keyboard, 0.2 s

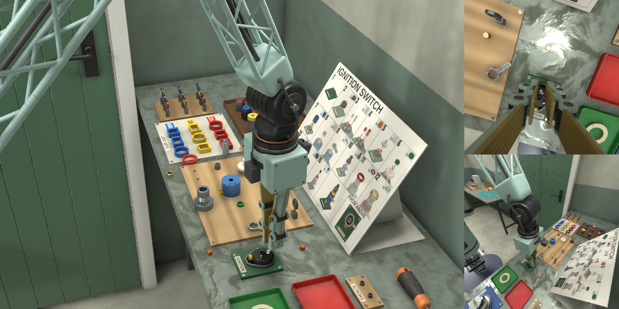R 74 879 1010, 0 100 0, 44 0 -90, 14. Base. Camera 938, -1 55 83, 100 2 0

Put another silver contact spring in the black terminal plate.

> a2 r16 w29 q8 z6
